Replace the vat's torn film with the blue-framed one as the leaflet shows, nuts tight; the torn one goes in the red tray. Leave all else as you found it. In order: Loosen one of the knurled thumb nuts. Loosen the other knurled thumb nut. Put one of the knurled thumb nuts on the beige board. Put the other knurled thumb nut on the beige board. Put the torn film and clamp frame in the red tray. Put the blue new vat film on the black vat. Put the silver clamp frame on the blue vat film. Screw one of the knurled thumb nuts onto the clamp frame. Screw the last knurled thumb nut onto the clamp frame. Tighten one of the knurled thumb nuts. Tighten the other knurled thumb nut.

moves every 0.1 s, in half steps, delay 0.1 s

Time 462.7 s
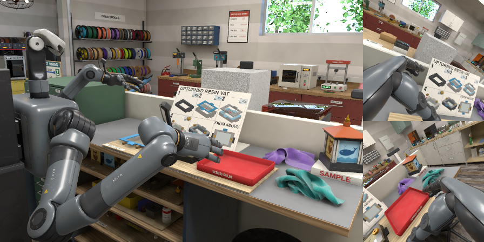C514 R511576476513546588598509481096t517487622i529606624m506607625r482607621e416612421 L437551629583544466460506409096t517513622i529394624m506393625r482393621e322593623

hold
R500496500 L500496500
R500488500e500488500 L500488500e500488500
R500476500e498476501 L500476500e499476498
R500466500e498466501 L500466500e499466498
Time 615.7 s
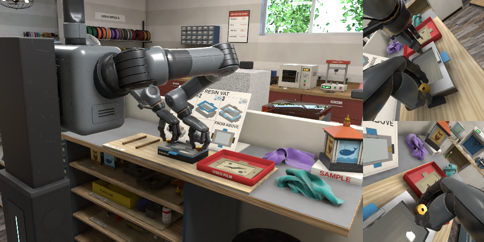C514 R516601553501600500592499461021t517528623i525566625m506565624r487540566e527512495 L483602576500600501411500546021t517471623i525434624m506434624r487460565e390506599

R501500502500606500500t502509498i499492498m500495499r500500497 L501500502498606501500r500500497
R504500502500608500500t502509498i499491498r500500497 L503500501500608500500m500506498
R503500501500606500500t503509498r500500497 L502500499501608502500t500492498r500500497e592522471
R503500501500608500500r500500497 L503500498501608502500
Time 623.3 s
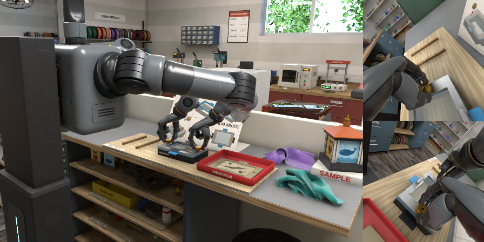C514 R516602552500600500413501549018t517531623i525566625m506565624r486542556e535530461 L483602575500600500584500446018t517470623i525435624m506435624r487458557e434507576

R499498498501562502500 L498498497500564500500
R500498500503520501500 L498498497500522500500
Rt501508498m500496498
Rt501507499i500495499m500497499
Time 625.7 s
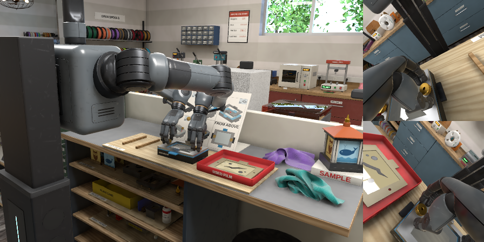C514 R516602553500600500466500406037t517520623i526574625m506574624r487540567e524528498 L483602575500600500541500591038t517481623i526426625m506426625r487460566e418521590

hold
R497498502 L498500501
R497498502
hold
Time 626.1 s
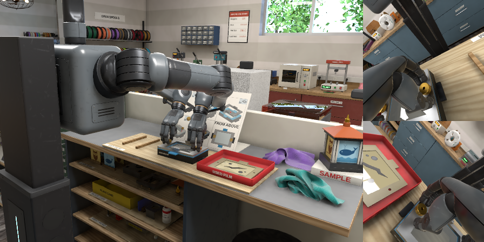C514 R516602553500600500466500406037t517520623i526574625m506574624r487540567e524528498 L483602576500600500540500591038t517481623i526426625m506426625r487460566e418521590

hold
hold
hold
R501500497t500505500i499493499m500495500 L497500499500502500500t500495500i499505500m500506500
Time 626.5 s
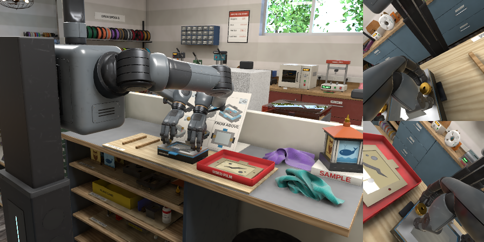C514 R516602553500600500466500406037t517520623i526574625m506574624r487540567e524528498 L483602576500600500540500591038t517481623i526426625m506426625r487460566e418521590

R502500496502502499500t500511500i499487499m500489500 Lt500489500i499511500m500512500
R503500498502506499500t500511500i499488500m500488500 L499500498500504500500t500489500i499512500m500512500
R502500499500510500500t500501500i500500499m500500499 L500500500500510500500t500491500i499506500m500506500
R501500502500520500500t501503499i500499499m500501499r500501498 L500500500500522500500t500501500i500501500m500501499
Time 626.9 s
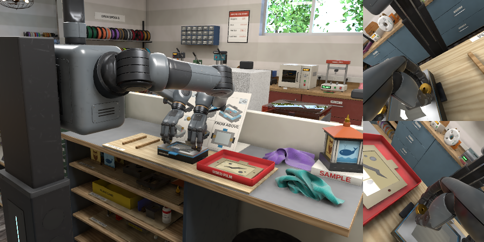C514 R516601553500600500462500407021t516528624i525566625m506565625r487540567e525528497 L483602575500600500544500590020t517473624i525435625m506436626r487460566e419521590

R501500502500534500500t502509497i500497498m500499498r500500497 L501500502500534500500t501494498i500503499m500503498r500500499
R500500500500554500500t501505498i500498499m500499499r500500497 L502500499501552502500t501488496i499507498m500507497r500500497
R500500500500568500500t500503499i500495499m500497499r500500497 L502500499503568501500t501484495i499510497m500508497
R500500500500574500500t501505499i500494499r500500497 L502500499502576499500t500491497i499507497m500505498r500500497
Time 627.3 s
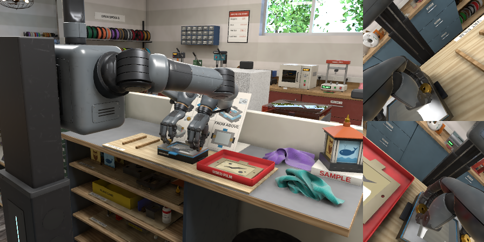C514 R517602553501600500435501424020t517530622i525568624m506566623r487540564e526530494 L483602575500600500570500572018t518471623i525435625m506437624r487460565e423522586

R501498497498576501500t501507499i499493499m500496500r500500497e521508449 L500498500500576500500i499508497r500500497
R502500499498576501500t502509498r500500497 L500498500501576502500t500489497i499509497m500505498r500500497
R502500499500576500500t502511497i499493498m500496499 L502498499501576502500t499491497i499508498m500504498r500500497
R501500497502576499500t503512497i499492498m500495498r500501497 L502498499501576502500t499491498i499507498m500503499r500500497
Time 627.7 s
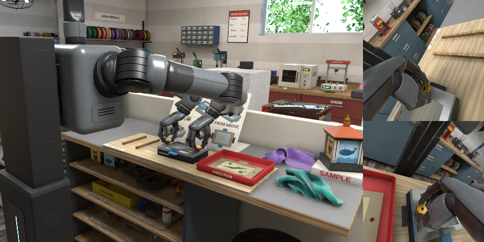C514 R517602553501600499402501479018t516531623i525566624m506565624r487540560e532532480 L483602575500600500599500514018t518471623i525435625m506438624r487460561e432517579

R501500497500576500500i499491498 L500498500500576500500t499490498i499508498m500504499
R501500497501574502500t504514496i499490498m500494498 L500498500500574500500t499489497i499510497m500504498r500499498e506458490
R499500498500576500500r500501499 L500498500500576500500t499487496i499511497m500505498
R499500498500576500500 L500500500500576500500r500499499
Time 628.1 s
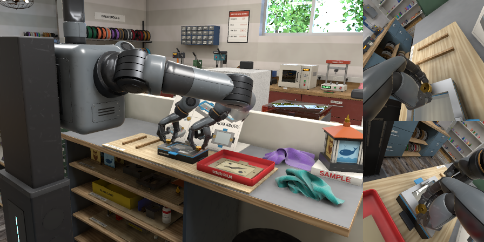C514 R516602552501600500404501529018t515531623i525566625m506564624r487541557e534532469 L483602575500600500593500464017t519470623i525435625m506439624r487459558e434511577

R501500497500576500500 L499498498500576500500r500499499
R499500498500578500500 L499498498500578500500t497488496r500499499
R499500498500570500500 L499500498500570500500
R499500498502544499500 L500498500500542500500
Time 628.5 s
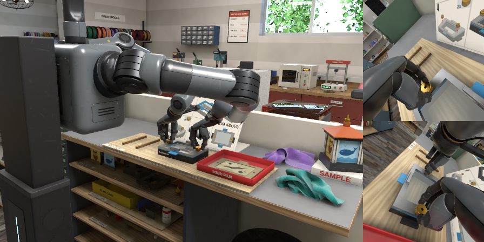C514 R516602552500600499440501580018t514530623i525565625m506564624r487542557e536526453 L482602574500600500554500416015t516469622i525434625m506442623r487458557e432501577

Rt507512497i499493498m500495498r500501499 L502498499500514500500t500489497i499513496m500500499r500499500
Rt506510497i499495498m500496498 L504500500500502500500t500488497i499515496m500501500
Rt506512497i499494498m500495498
Rt504514496i499493498m500494498
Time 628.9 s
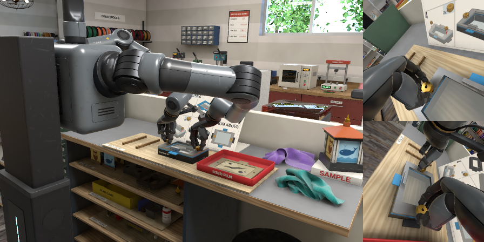C514 R516602552501600500445500584018t517530623i525564624m506565624r486543556e535525452 L482602575500600500548500412014t516468622i525433625m506442623r486457557e432500576

Rt503515496 L500500500500500500500
hold
Ri499492498
hold
L500500500
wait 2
Lt501487496i499515495m500500501
Rt503513496 Lt501488497
Rt502506498i500496499m500497499 Lt500494498i499507498m500499500
Rt500499500i500501500m500501500 Lt499500500i500499500m500500499
Lt500501500i500499500m500499499
Rt500499500i500502500m500502500 Lt500502500i500499500m500498500
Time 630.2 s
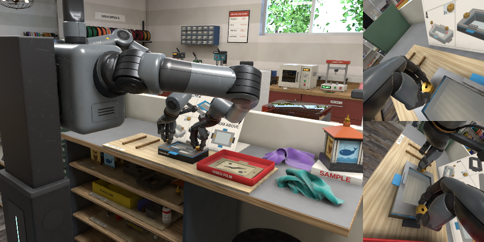C514 R516602552501600500445500584020t517529623i525566625m506566624r486543556e535525452 L482602574500600500548500412016t516470623i525432625m506442623r486457557e432500577

Rt500498500i500502500m500502500 Lt500502500i500498500m500497500
Rt500497500i500503500m500503500 Lt500503500i500497500m500496500
Rt500491500i501509499m500509500r500498504 Lt500509501i501493500m500485501r500502504
Rt500486500i501514499m500514500r500499505 Lt500515500i501489499m500481501r500501505
Rt500484500i501514500m500515500r500499505 Lt501518500i501487499m500480501r500501505
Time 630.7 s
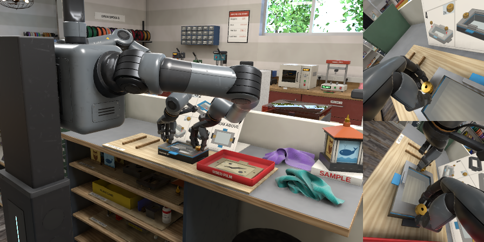C514 R516602552501600500445500584029t517525623i526571625m506570624r486542557e535525452 L482602575500600500548500412026t516474623i526428625m506435623r486457558e431499577

Rr500499506 Lt501512500r500501505
Rr500499505 Lr500501504
Rr500499504 Lr500501504
hold
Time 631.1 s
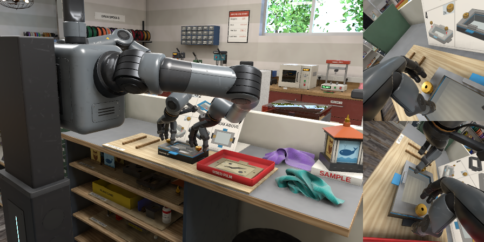C514 R516602552501600500445500584059t517510623i527584625m506585624r487541565e535525452 L482602575500600500548500412059t517491623i527415624m506416624r487459565e431499577

Rr500500501
hold
hold
R498490501 L500490500
R500476500 L502476499
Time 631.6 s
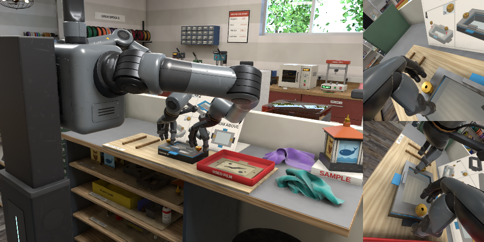C514 R516602552501600500445500584059t516509623i527584625m506585624r487540566e535525452 L482602575500600500548500412059t517491623i527415624m506416624r487460567e431499577

R501460497 L501460497
R497450495 L496450498
R498444485 L484446495
R500444472 L471446493
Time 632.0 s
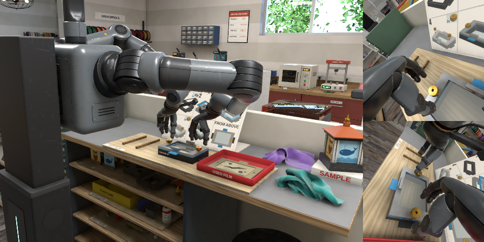C514 R516591550501600500445500584059t516509623i527584625m506585624r487540566e535520448 L481591574500600500548500412059t517491623i527415624m506416624r487460567e428492577

R500448456 L456448488
R501452442 L443450484
R502452435 L436452481
R501452433 L435454482
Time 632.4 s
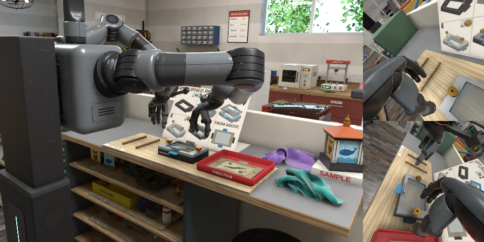C514 R517581540501600501446500584059t516509623i527584625m506585624r487540566e533513439 L471581572500600500548500412059t517491623i527415624m506416624r487460567e421484579

R501456437 L438456484
R501460442 L444458486
R501468453 L456468488
R500478468 L469478490
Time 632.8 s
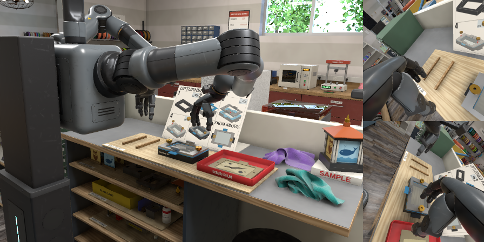C514 R516571526501600501446500584059t516509623i527584625m506585624r487540566e525502423 L457571568501600501547500412059t517491623i527415624m506416624r487460567e408475582

R502488483 L482488496
hold
L500500500
hold
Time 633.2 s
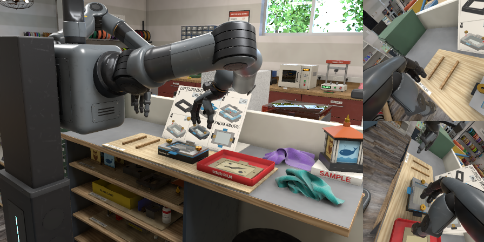C514 R516569524501600500445500584059t516509623i527584625m506585624r487540566e523501421 L455570567500600501548500412059t517491623i527415624m506416624r487460567e406473582

hold
hold
hold
R501500497 L501502502
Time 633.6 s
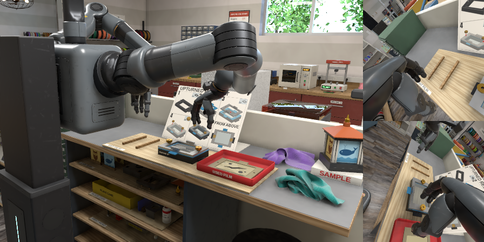C514 R517569524501600500445500584059t516509623i527584625m506585624r487540566e523501421 L455570567500600501548501412059t517491623i527415624m506416624r487460567e406473582

hold
hold
hold
hold
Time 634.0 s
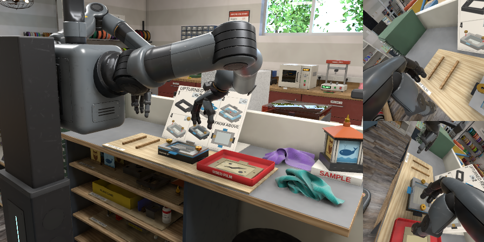C514 R517569523501600500445500584059t516509623i527584625m506585624r487540566e523501421 L455570567500600500548501412059t517491623i527415624m506416624r487460567e406474582

hold
hold
hold
hold
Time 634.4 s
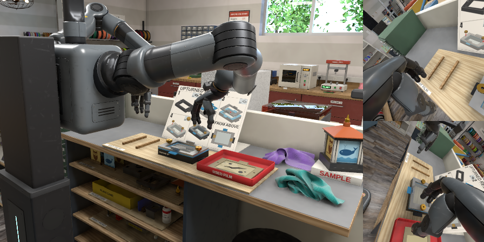C514 R517569523501600500445500584059t516509623i527584625m506585624r487540566e523501421 L455570567500600500548501412059t517491623i527415624m506416624r487460567e406474582

hold
hold
hold
hold
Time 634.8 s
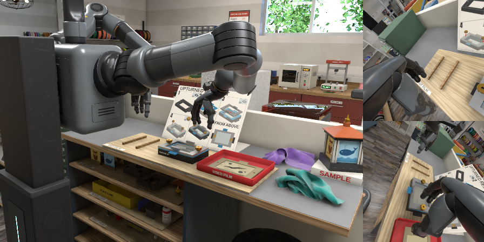C514 R517569523501600500445500584059t516509623i527584625m506585624r487540566e523501421 L455570567500600500548501412059t517491623i527415624m506416624r487460567e406474582

done
